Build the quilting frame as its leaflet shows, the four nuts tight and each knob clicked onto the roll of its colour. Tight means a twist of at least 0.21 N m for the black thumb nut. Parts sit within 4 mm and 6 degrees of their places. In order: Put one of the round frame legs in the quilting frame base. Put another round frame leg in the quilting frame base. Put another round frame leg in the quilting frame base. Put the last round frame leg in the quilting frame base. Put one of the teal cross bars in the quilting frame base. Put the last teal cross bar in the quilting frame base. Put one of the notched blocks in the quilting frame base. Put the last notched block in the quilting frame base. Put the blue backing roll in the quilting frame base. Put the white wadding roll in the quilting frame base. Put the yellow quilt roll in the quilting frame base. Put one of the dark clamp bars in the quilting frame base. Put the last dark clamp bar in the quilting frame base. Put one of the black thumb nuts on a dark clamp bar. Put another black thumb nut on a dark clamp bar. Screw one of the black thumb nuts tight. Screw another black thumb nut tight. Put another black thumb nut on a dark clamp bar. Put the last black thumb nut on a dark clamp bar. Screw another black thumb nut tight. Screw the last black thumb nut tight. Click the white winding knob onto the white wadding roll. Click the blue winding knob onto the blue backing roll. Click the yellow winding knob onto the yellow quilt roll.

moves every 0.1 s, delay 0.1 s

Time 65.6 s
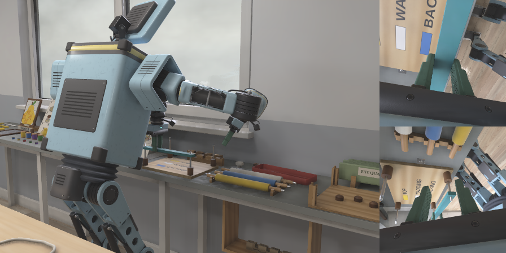C509 R540588668450586509484501401040e552538588 L461608703499600500442500418027e409535756

L502526499
L502520499499501499500
L502513499499501499513
L502507498
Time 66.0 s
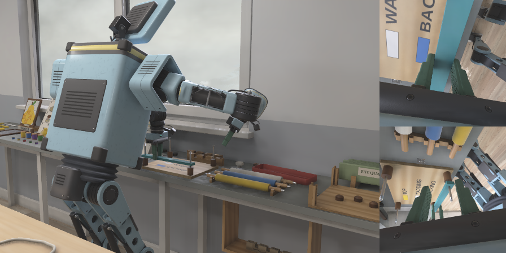C509 R540588668450586509484501401040e552538588 L461616704500600500442500419027e409540755

hold
hold
L499500501
hold
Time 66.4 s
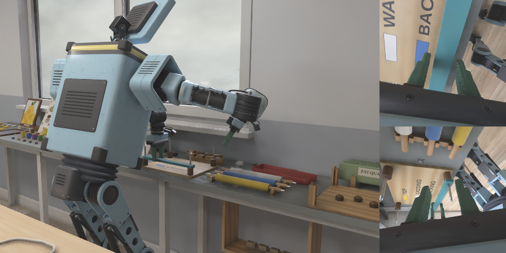C509 R540589668450586509484501401040e552538588 L462617703500600500442500419040e409541755

hold
hold
L499491501
L496481503500499500504e497485506
L485474511
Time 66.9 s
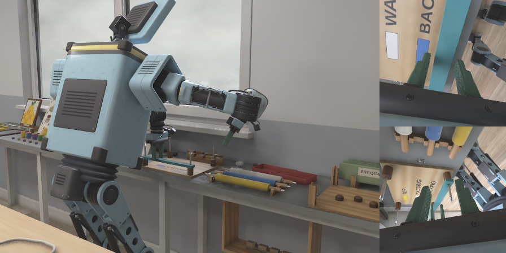C509 R540589668450586509484501401040e552538588 L461613704501600500442500418041e408538756

L472474520
L459482529
L450493535
L447499538
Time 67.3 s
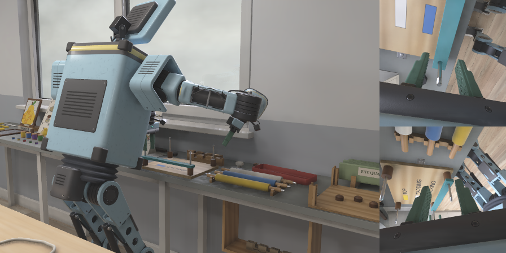C509 R540589668450586509484501401040e552538588 L444605715501600500442500418044e388531765

L448501538e431488509
L448501537e430487502
L447500538e428489494
L447501539
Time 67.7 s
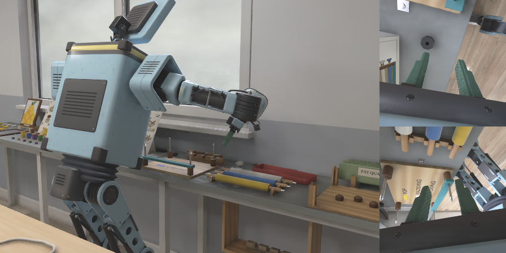C509 R541589668450586509484501401040e552538588 L421605732501600499442500418044e356526766

L452501540
L468504544501500501500
L487511546
L500526533e506504502
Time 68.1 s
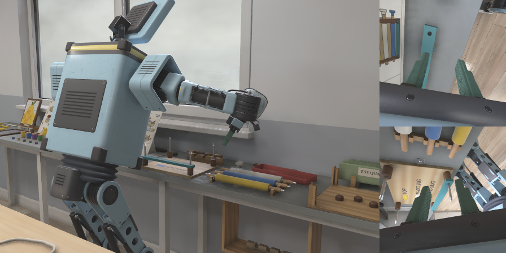C509 R540588668450586509484501401040e552538588 L406608750501600500442500418044e335525759

L505539516
L504535506
L501523501
L501511499
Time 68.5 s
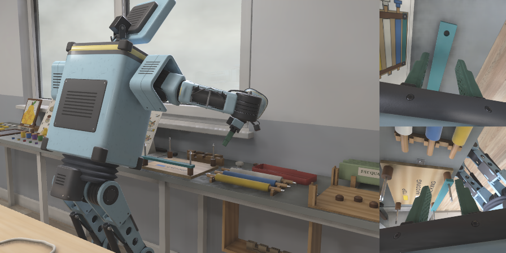C509 R540589668450586509484501401040e552538588 L407621755500600500442500418044e340529761

hold
L500500500
hold
L499500501
L493501506
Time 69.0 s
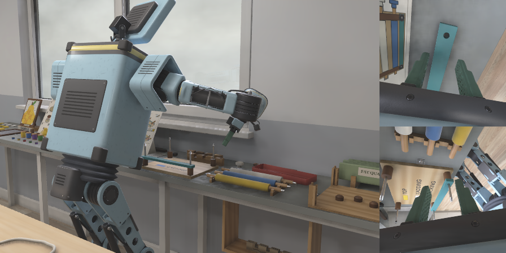C509 R540589668450586509484501401040e552538588 L407622755500600500442500418044e341530761

L486502511
L479504515
L475505519
L473505520
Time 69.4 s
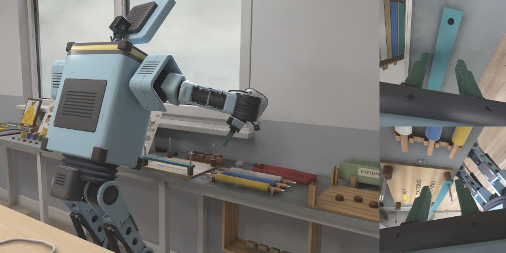C509 R540589668450586509484501401040e552538588 L400624760500600500442500418044e333529758

L473505520
L475506518
L478507516
L487510510499499501500e498499499
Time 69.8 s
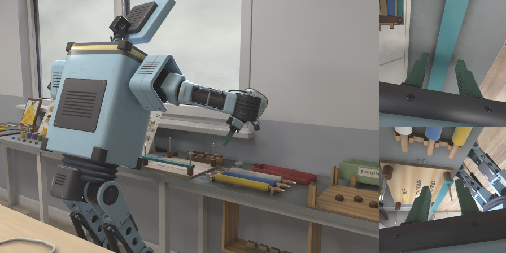C509 R540589668450586509484501401040e552538588 L389626768500600500442500418044e325529754

L495512504e504500503
L500507502500500500500
hold
L500500500
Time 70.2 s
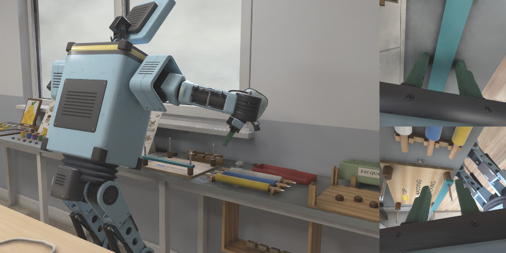C509 R541589668450586509484501401040e552538588 L387630770500600499443499418044e327529755

L500500500500500500460
L500500500500500500460
L500500500500500500463
hold
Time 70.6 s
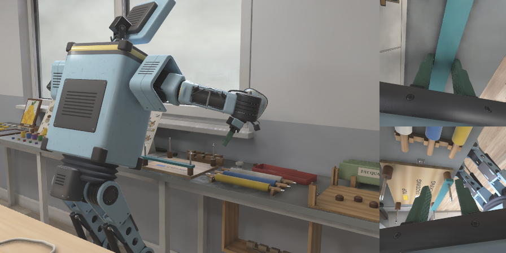C509 R540589668450586509484501401040e552538588 L386630770500600500443500418027e327529755

hold
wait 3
L500491500
L500481500
L500467500
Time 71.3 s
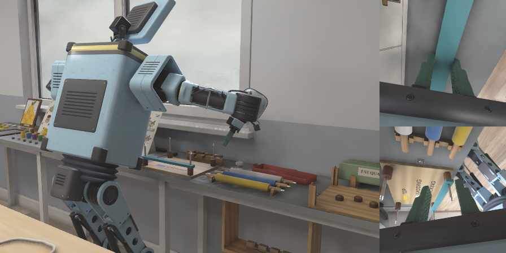C509 R540589668450586509484501401040e552538588 L386626770500600500443500418027e325528754

L500456500
L500446500
L501441499
L507441498e494486495
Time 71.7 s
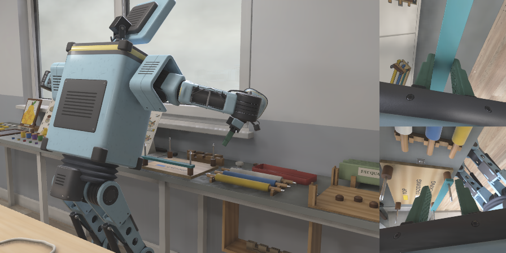C509 R540588668450586509484501401040e552538588 L387603770501600500443500418027e317523748

L517446495500500501500e505485504
L535461489e523486517
L550479484e540487527
L557491482e550489529
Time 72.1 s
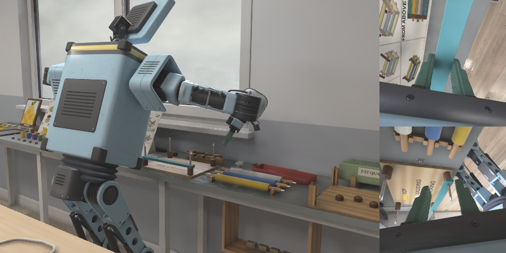C509 R540588668450586509484501401040e552538588 L401586766500600500443500418027e326516755

L559497482e556493527
Re501497500 L559500481500500499500e559493522
L558501480e560495517
L559499481e561496512
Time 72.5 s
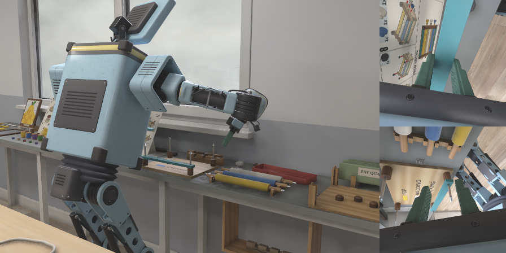C509 R540588668450586509484501401040e552538588 L423585759499600500443499418027e346514763

L559501481e562499507
L559500481e560501502
L559499481e561499496
L558500481
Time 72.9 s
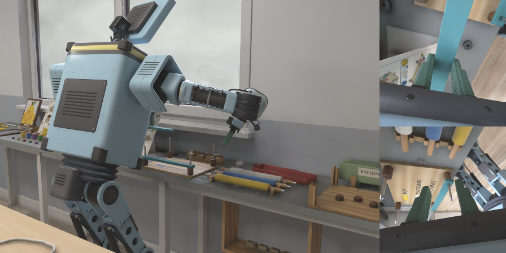C509 R541588668450586509484501401040e552537588 L450585751499600500443499418027e373513767

L558499481
L558500481
L558500482
L558501482
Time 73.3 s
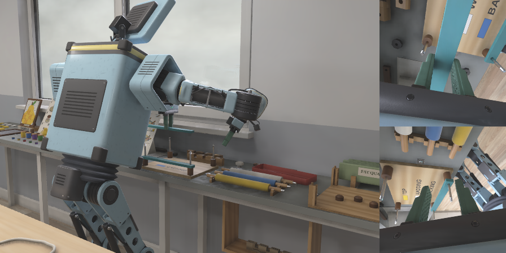C509 R540589668450586509484501401040e552537588 L479585741499600500443499418027e406515759

L556504482
L548512485
L536520489
L520521495
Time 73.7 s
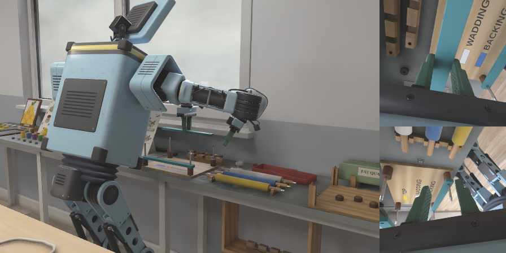C509 R541589668450586509484501401040e552537588 L498589735499600500443499418027e422519749

L507517500
L500510502
hold
hold
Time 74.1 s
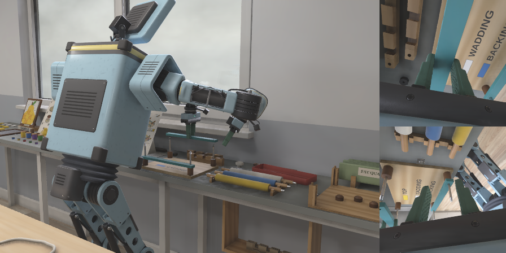C509 R540588668450586509484501401040e552537588 L502595734500600500443500418027e427524744

hold
L501503502
L501507502
L501509501
L500509500
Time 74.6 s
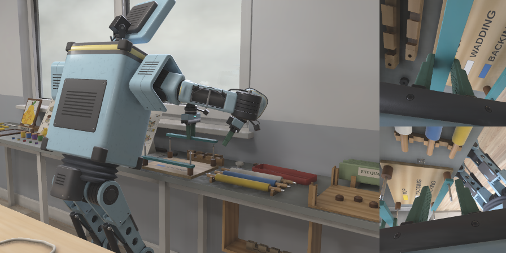C509 R540589668450586509484501401040e552537588 L502597735500600500443500418027e428526744

L500510500
L500511501500500500500
L500510500
L500509500
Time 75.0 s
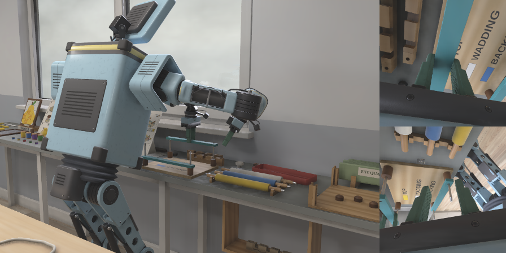C509 R540589668450586509484501401040e552537588 L502601735500600500443500418027e428528743

hold
hold
hold
L500507500
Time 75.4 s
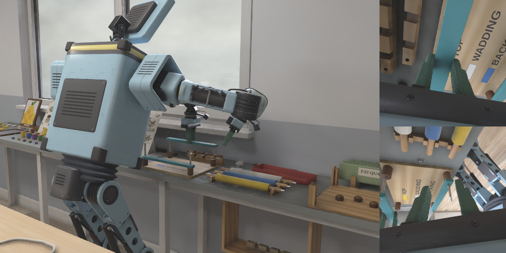C509 R540589668450586509484501401040e552537588 L502601735500600500443500418027e428528743

hold
L501505501
L502503502500500499500
L502502502
hold
L501502501
L500502499
L499502498
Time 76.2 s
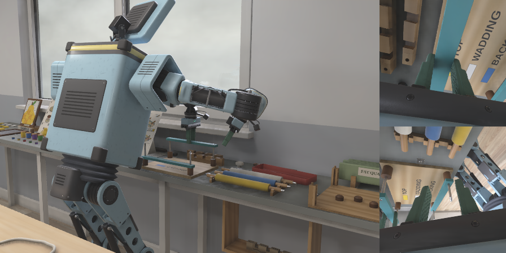C509 R540588668450586509484501401040e552537588 L502601735500600500443500418027e428528743

L499502497
L499502497
L500500499499500500500
L501500499
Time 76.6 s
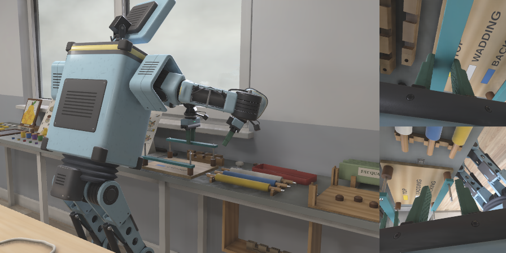C509 R541589668450586509484501401040e552537588 L502602735501600501443501418027e428528744

L503500499
hold
L503499499
L502499500
L501499501
L499499502
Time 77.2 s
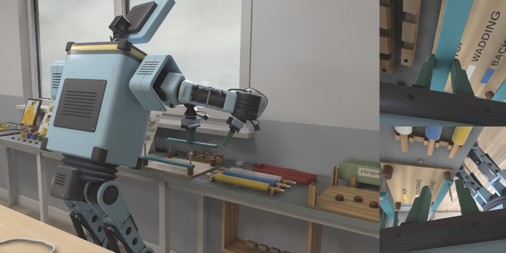C509 R540588668450586509484501401040e552537588 L502602735500600500443500418027e428529743

L498499502
hold
hold
L501503500
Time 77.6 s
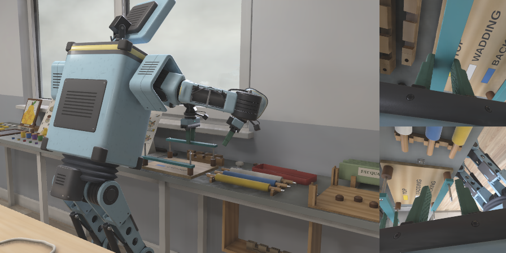C509 R541588668450586509484501401040e552537588 L502602735501600500443500418027e427528744

L502505499
hold
hold
hold
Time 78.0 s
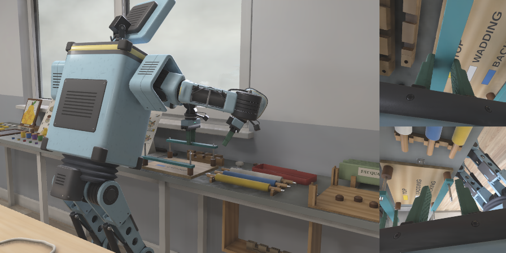C509 R540588668450586509484501401040e552537588 L502603735501600500443500418027e428529743

L500510500
L500520499
L500526499
L500526500
L500521500
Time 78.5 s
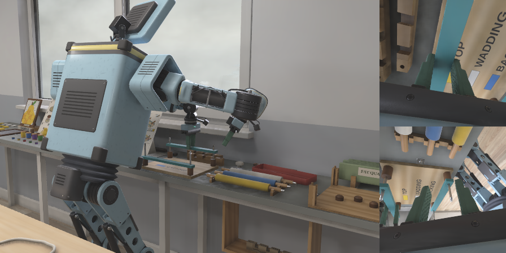C509 R540589668450586509484501401040e552537588 L502612735500600500443500418027e429535741

L500513500500500500513
L500506500
hold
hold
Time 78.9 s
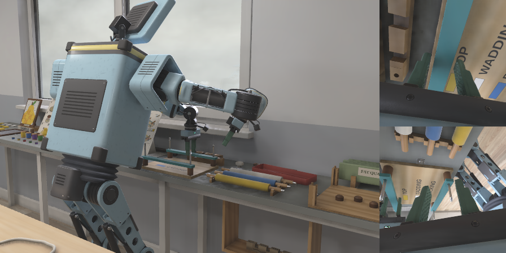C509 R540588668450586509484501401040e552537588 L502617735500600500443500418040e429538740

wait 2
L500491500
R500500501 L500480500
R498500508499501498500 L497466501
R496502518498503496500 L491457503e489470516
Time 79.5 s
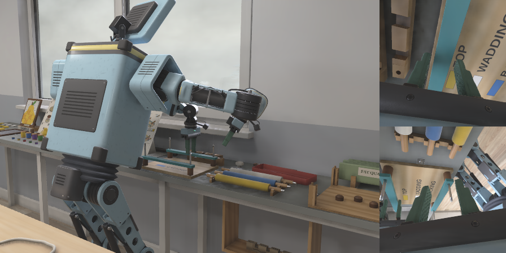C509 R541589669451587509484501401040e553538589 L502611735500600500443500418040e428532743

R493503531498505494500 L475458509
R490504542497507492500 L458467515
R488504552496509491500 L446480519
R487504557496510490500 L441492520
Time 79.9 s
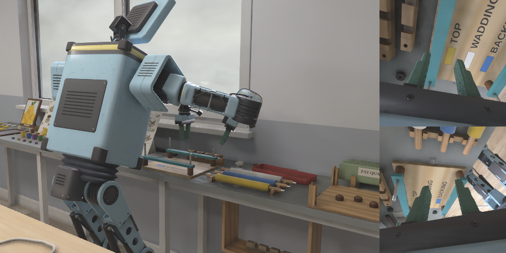C509 R537590684460591509475499403040e554545605 L489594739501600500443501418040e412521756

R487505558495510489500 L439497520500500501500
R487504558495510488500 L439498520e443490521
R487504558496510488500 L440498520
R487504558496510489500 L439497520
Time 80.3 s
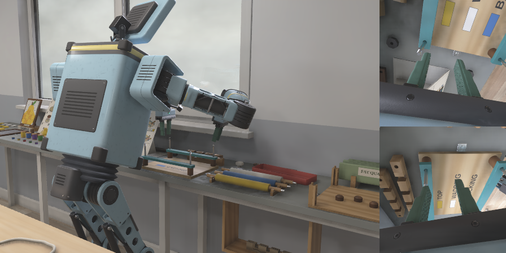C509 R531592710477597507460497408040e550550633 L462592747501600500443501418040e387517765

R487505558496510489500 L439497520
R487507557496510489500 L439497520
R488517552496509489500e468493556 L439498520e437496496
R491529544496508490500 L441497519e439496491
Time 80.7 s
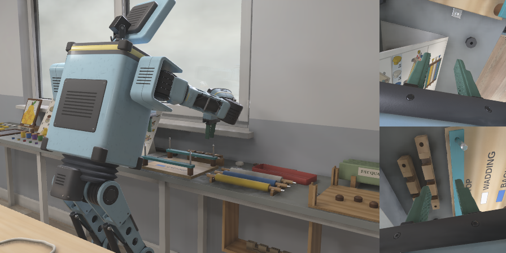C509 R525595735493600502446498416040e538548661 L435591756501600500443500418040e358515766

R495538528498505494500 L447497517e445499488
R498541512 L455498515
R501533503 L468498510
R501522500 L480498506
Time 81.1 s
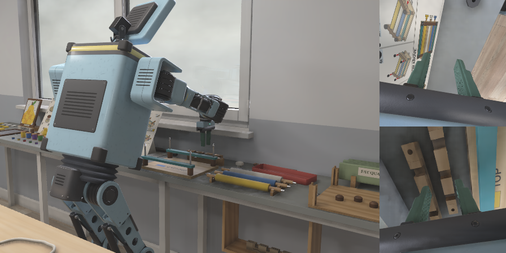C509 R523611745500600499441499419040e528552669 L413590763501600499443500418040e337516760

R500512499 L490500504
hold
R501500500 L500500500
hold
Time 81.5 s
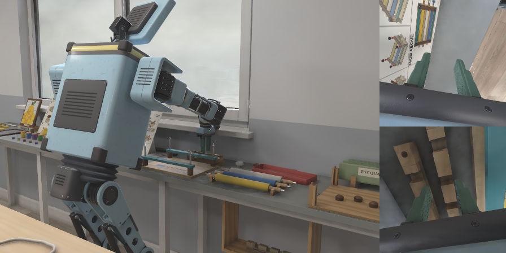C509 R523615745500600500442500419040e528554669 L409590764501600500443500418040e335516759

R500501500
R499506498500501500500
R499512495
R499515495501501500500
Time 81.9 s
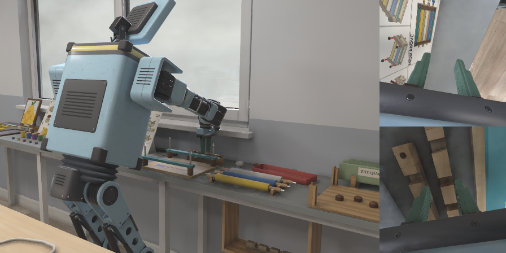C509 R522617745500600500441500419040e528554669 L409590764500600499443500418040e335516759

R499516497
R499516499
R500515500
R500514500
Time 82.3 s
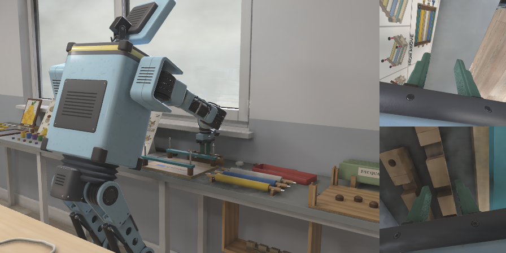C509 R522624744500600501440501420040e527558667 L409590764500600499443500418040e335516759

R500512500
R500507500
hold
hold
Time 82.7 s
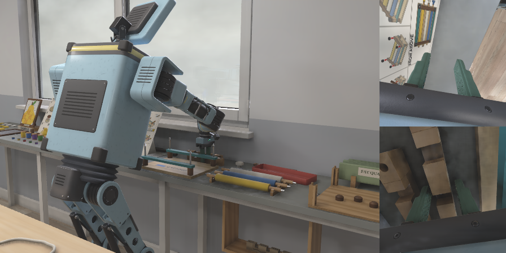C509 R522628744500600501440501420040e526559667 L409590764500600500443500418040e335516759

R500500500500500500460
hold
hold
hold
hold
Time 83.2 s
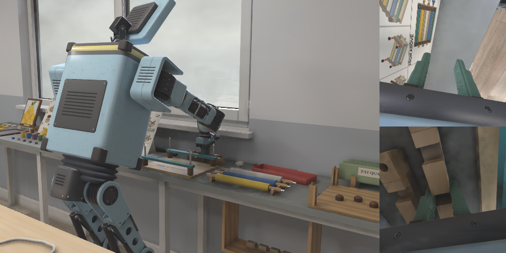C509 R522628744500600501440501420024e526559667 L409590764500600499443500418040e335516759

hold
R500491500e502493500
R500479500
R498464500
R493457498499498500500
R481453498499488500500
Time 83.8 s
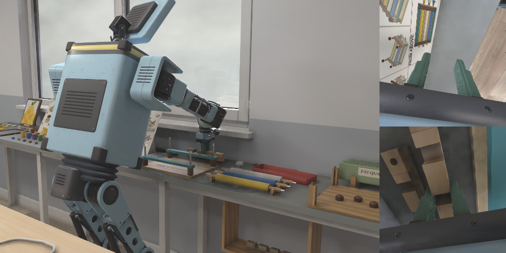C509 R522619743500600501440501420024e528556667 L409590764500600499443500418040e335516759

R468458495499475500500
R454469494500464500500
R444479492499457501500e495492510
R439484492499455500500e490492514
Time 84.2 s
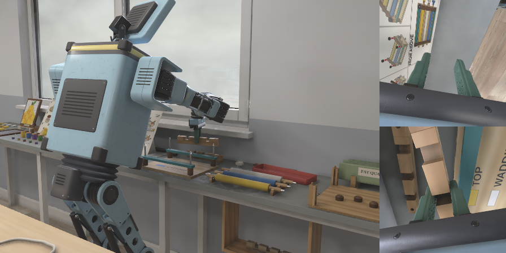C509 R505601741500600501479501402024e530549669 L409590764500600499443500418040e335516759

R438485492500455500500e486493517
R438485492499454500500
R440486492499455500500
R447488493500457500500
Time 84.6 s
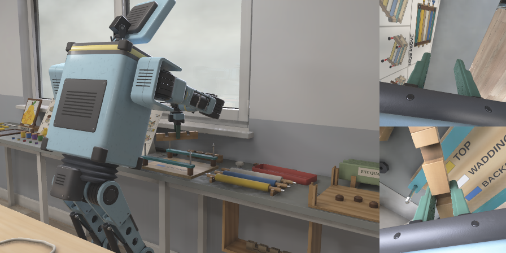C509 R478594737501600500547500412024e522546677 L409590764500600499443500418040e335516759

R457493494500462500500
R471499496499477500500
R482503498
R492503499
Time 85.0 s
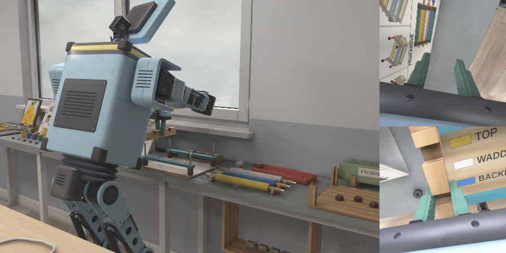C509 R461592735501600500581499442024e515545682 L409590764500600500443500418040e335516759

hold
R500500500
hold
R500501500500500501500
R499503499500500502500
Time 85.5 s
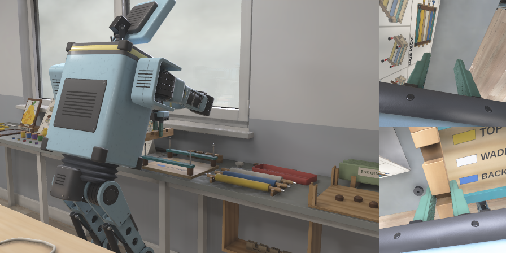C509 R460593735501600500581500441024e515546682 L409590764500600499443500418040e335516759

R498507498500500502500
R498509498
R500510499
R500510500
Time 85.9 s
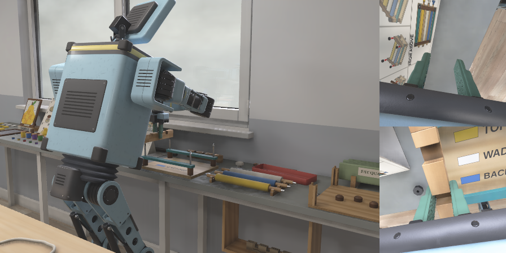C509 R460596734499600500581501441024e515548681 L409590764500600499443500418040e335516759

R500510500
R500509500
R500509500
R500506500
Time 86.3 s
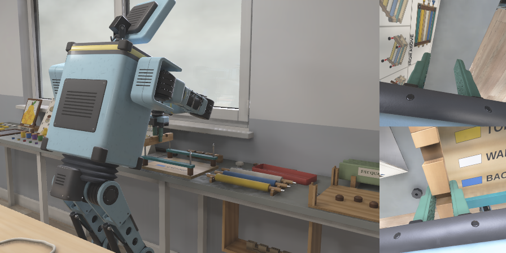C509 R460600734499600500581501441024e515550680 L409590764500600499443500418040e335516759

hold
hold
R500507500
R500515500
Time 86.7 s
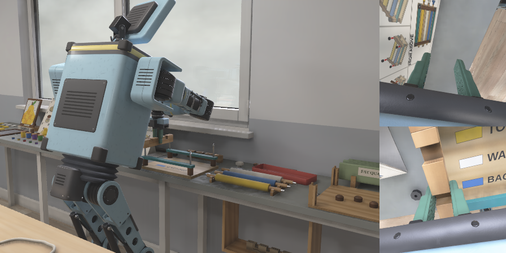C509 R460603734499600500581501441024e515551680 L409590764500600500443500418040e335516759

R500519500500499500500
R500518501
R500515501
R499511500500500500512
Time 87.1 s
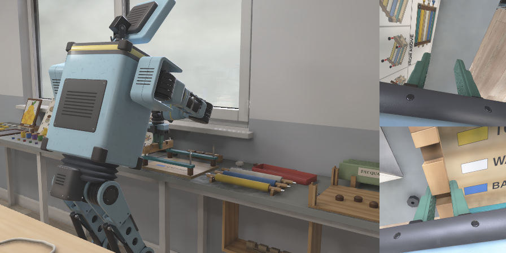C509 R460611735499600500581501442024e514554679 L409590764500600499443500418040e335516759

hold
R500501500
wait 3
R500492500
R502482500500500500510
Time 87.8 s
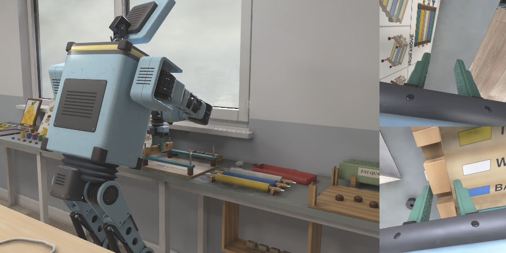C509 R460612735499600500581501442036e513554679 L409590764500600499443500418040e335516759

R508471502501501500500
R517465504502505501500e515481499
R532470508506520501500
R544481512510535502500
